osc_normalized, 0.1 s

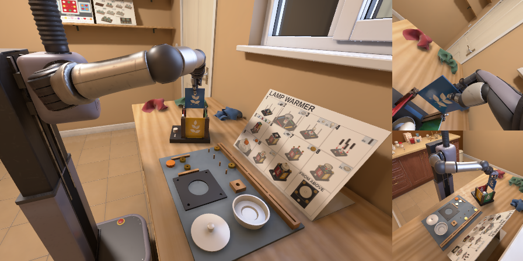R 541 91 223, 6 14 -99, 42 90 15, 0, tips 12 34 104, 20 42 106, 5 44 105, -8 37 46. Base. Camera 232 -715 458, 33 82 -47, 93 -36 2

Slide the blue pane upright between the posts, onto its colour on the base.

[0.000, -0.002, -0.017, 0.000, 0.000, 0.000, 1.00, 0.000, 0.000, 0.000, 0.000, 0.000, 0.000, 0.000, 0.000, 0.000, 0.000, 0.000, 0.000, 0.000, 0.000, 0.000]
